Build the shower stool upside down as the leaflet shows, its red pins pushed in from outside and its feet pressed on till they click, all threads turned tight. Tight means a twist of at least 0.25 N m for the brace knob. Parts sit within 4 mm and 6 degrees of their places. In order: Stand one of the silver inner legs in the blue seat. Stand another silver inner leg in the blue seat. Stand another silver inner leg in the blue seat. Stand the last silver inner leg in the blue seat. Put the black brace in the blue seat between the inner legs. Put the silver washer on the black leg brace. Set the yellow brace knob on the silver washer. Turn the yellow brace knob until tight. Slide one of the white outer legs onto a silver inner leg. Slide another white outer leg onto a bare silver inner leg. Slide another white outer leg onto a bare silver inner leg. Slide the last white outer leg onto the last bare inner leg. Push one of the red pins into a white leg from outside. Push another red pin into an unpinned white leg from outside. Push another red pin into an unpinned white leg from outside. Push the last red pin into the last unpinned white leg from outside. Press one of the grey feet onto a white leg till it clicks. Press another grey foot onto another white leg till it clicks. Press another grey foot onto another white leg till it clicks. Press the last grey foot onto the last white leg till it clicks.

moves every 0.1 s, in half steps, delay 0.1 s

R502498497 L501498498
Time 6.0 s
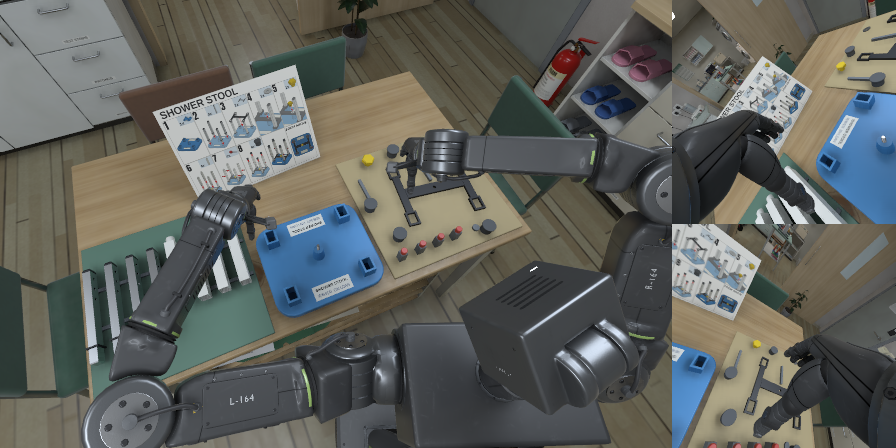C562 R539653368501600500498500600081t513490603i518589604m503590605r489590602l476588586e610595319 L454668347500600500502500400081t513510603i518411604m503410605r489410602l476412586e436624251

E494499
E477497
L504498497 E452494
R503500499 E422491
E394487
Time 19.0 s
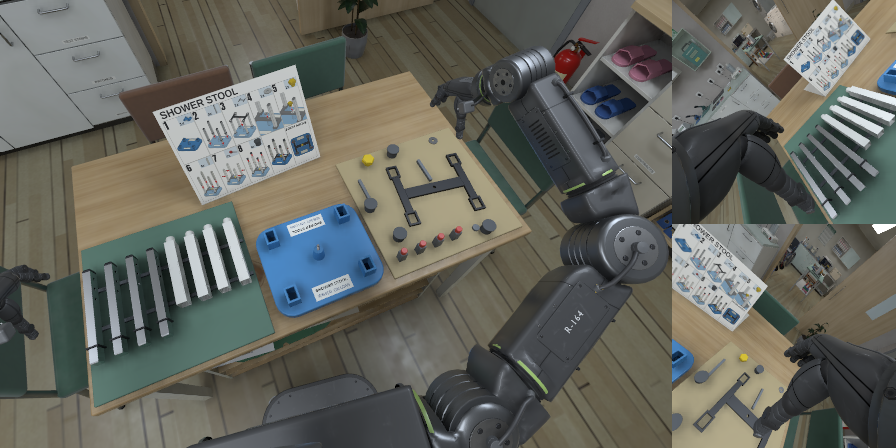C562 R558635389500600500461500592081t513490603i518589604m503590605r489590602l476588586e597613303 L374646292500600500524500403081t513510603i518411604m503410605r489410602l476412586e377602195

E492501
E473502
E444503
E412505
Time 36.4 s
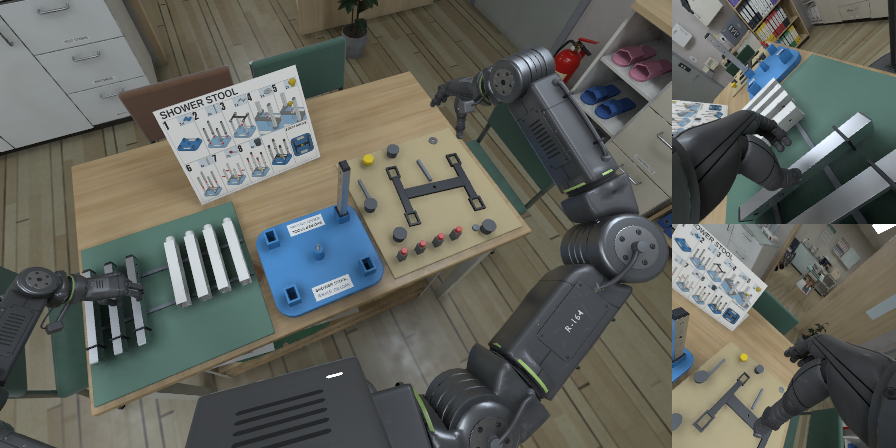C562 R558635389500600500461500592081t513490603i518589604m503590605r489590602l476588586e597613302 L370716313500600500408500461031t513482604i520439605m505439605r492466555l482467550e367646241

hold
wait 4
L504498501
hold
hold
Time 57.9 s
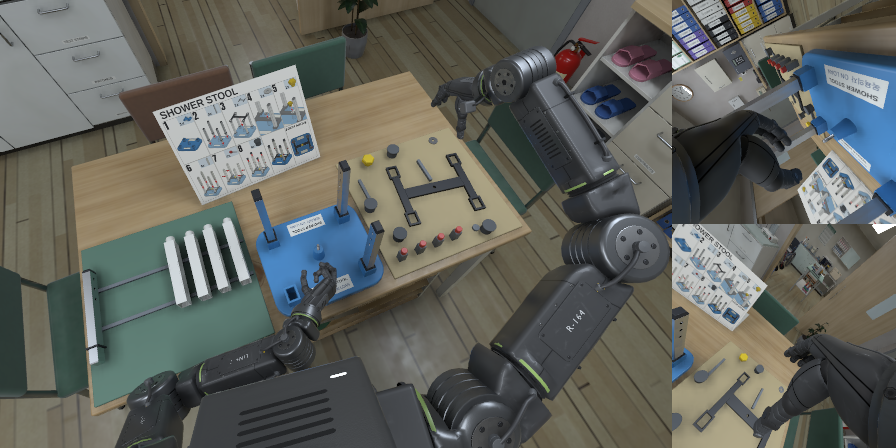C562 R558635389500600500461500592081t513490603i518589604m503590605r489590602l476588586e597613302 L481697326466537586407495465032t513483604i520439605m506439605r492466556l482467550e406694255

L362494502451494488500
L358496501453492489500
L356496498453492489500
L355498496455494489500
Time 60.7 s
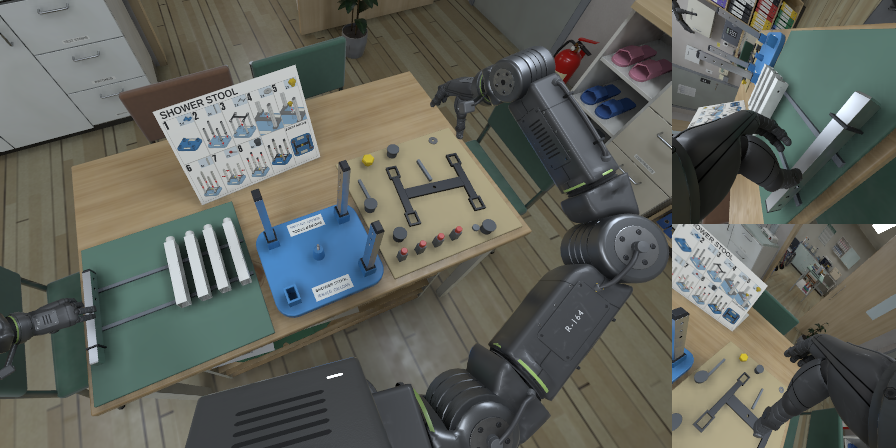C562 R558635389500600500461500592081t513490603i518589604m503590605r489590602l476588586e597613302 L344716302487594531408500461032t513483604i520439605m506439605r492466556l482467550e366649225

hold
hold
hold
L502498499
L504498499
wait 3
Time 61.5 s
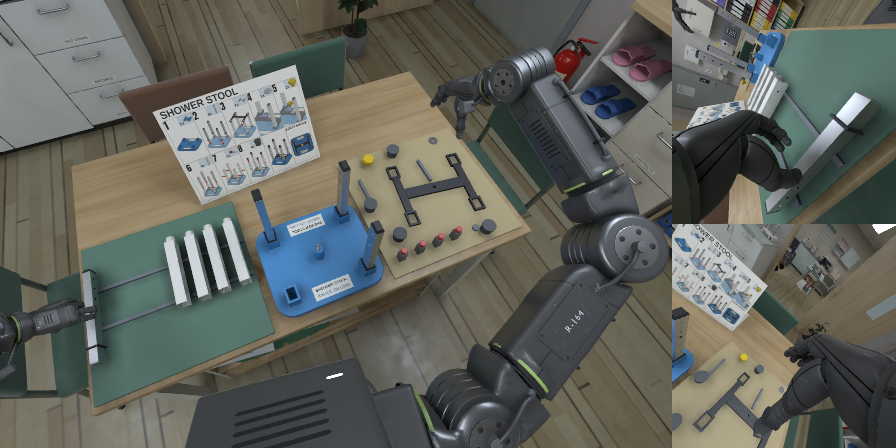C562 R558635389500600500461500592081t513490603i518589604m503590605r489590602l476588586e597613302 L345716303487594531408500461032t513483604i520439605m506439605r492466556l482467550e366649224

L500520498
L500540498502502500500e504520517
L500556498e506528524
L500554500t500498500i500502500m500502500
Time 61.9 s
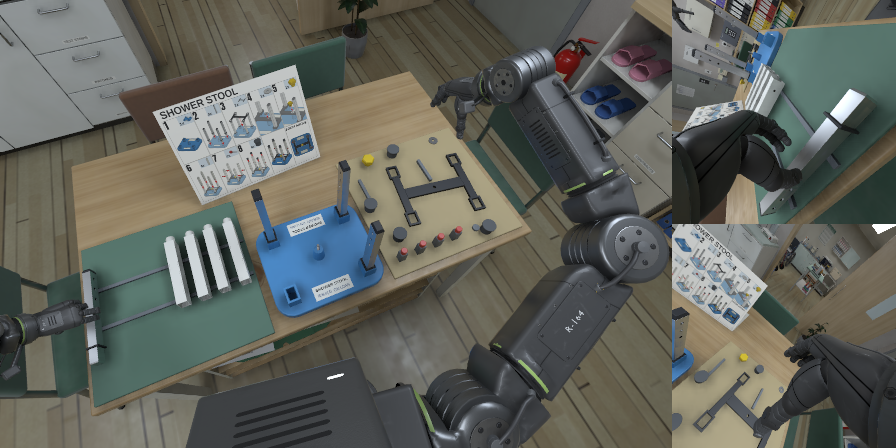C562 R558635389500600500461500592081t513490603i518589604m503590605r489590602l476588586e597613302 L345720303487594532408500461032t513483604i520439605m506439605r492466556l482467550e366651225

L500540498t500496500i500504500m500505500
L500522498t500496500
Lt500496500i500504500m500505500
Lt500496500i500504500m500505500
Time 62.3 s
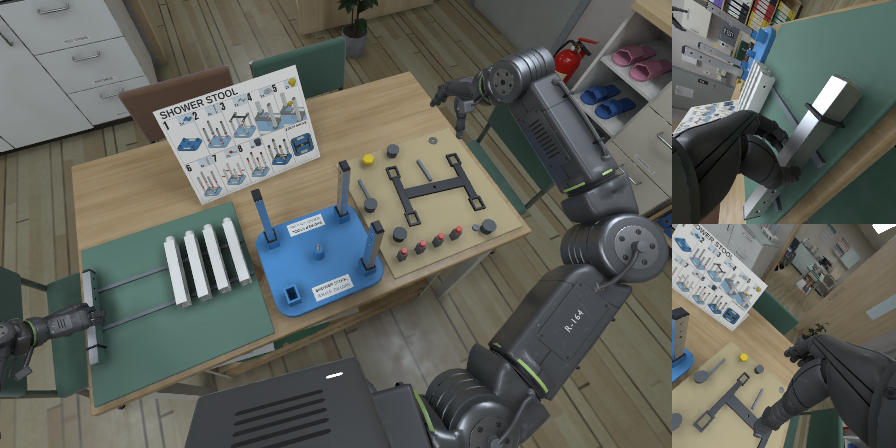C562 R558635389500600500461500592081t513490603i518589604m503590605r489590602l476588586e597613302 L345727303487594532408500462023t513479604i520443605m506444605r492466556l482467550e368655228

Li500504500m500505500
Lt500497500i500504500m500505500
Lt500501500i500504500m499500500
Li500504500
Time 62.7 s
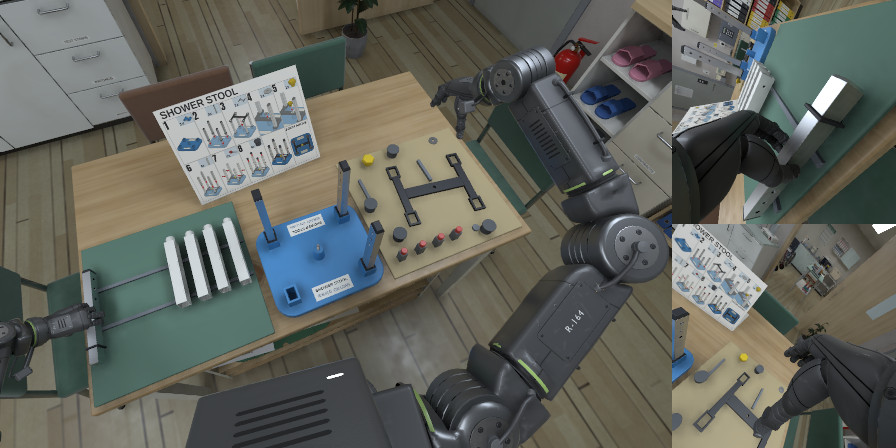C562 R558635389500600500461500592081t513490603i518589604m503590605r489590602l476588586e597613302 L345727303487594532408500462018t513477605i520447605m506447606r492466556l482467550e368655228

Lt500495499i500501500m500503499
L500494498t501486497i499503499m500507498r500500498l500500499
L500468498t502480494i499506497m500510496l501500498
L505438497501500502500i499507497r500500497
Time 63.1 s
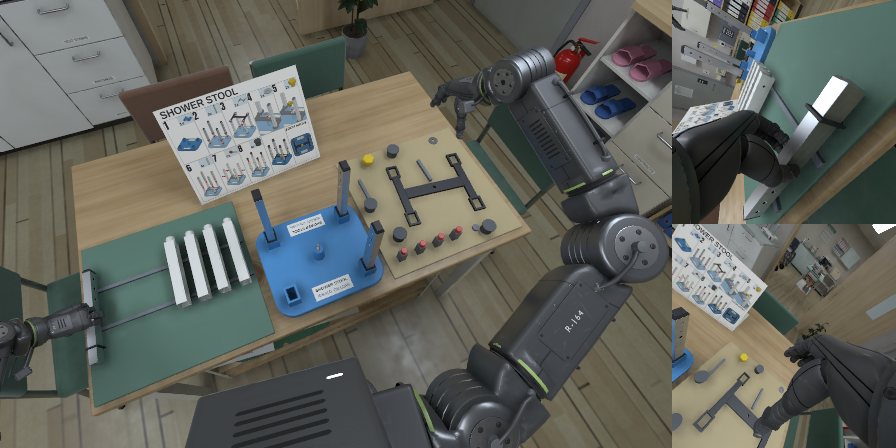C562 R558635389500600500461500592081t513490603i518589604m503590605r489590602l476588586e597613302 L344726303487594532408500462016t513476604i520447605m506448606r492466554l482467549e367654228

L522420485505504512500t501482494i499509497m499510496l501500498
L544422470509508523500r500500498l500500498
L566442458515512532500r500500498l500500498
L579464455518514537500r500500498l500500498
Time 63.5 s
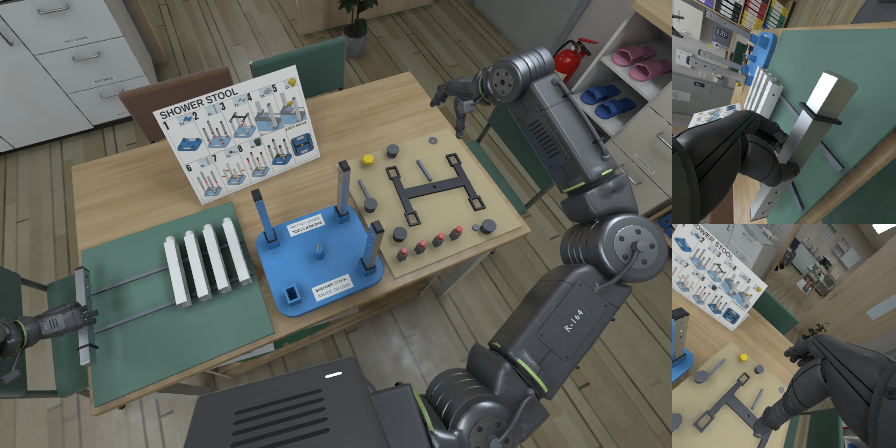C562 R558635389500600500461500592081t513490603i518589604m503590605r489590602l476588586e597613302 L350714299477590537407491464015t513475604i520448605m505448606r492466552l482467546e365640216

L582482458522516538500
L581490462522516538500r500500498l500500498
L580492466524516539500
L577494471524516537500m500510495r499500498l500499499
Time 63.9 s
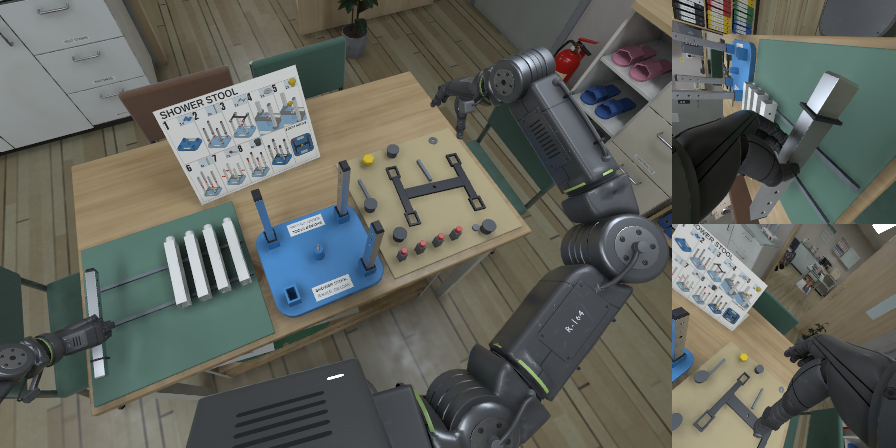C562 R558635389500600500461500592081t513490603i518589604m503590605r489590602l476588586e597613303 L363711293461577550409473470015t513475604i520448605m505448606r492466550l482467544e366624208

L569492478525514533500
L561492484524514528500
L562492490523514526500r500499499l500499499e503438563
L567494494526516527500e501454572
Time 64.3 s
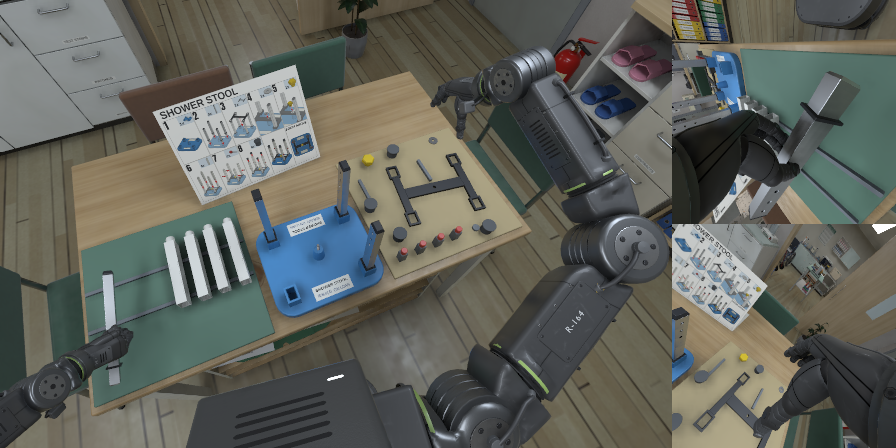C562 R558635389500600500461500592081t513490603i518589604m503590605r489590602l476588586e597613303 L373709290452561563413460473015t513476604i520448605m506448605r491466548l482466544e368613213

L573494497530516530500e498480567
L573492497534516529500e494510544
L572490501537516527500
L569488504537516525500r500499499
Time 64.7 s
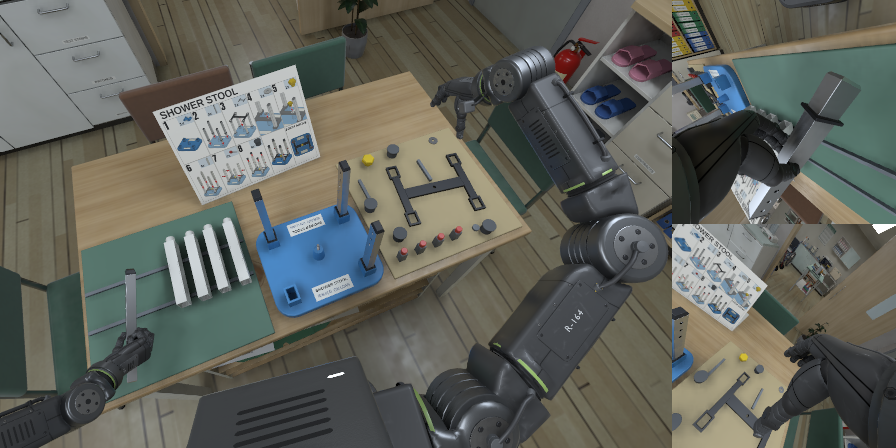C562 R558635389500600500461500592081t513490603i518589604m503590605r489590602l476588586e597613303 L386707291450539577418450472015t513476604i520448605m506448605r492465548l482465543e367612222

L568486506539516524500
L568484510542514521500
L569480511544514515500
L569476513547514509500
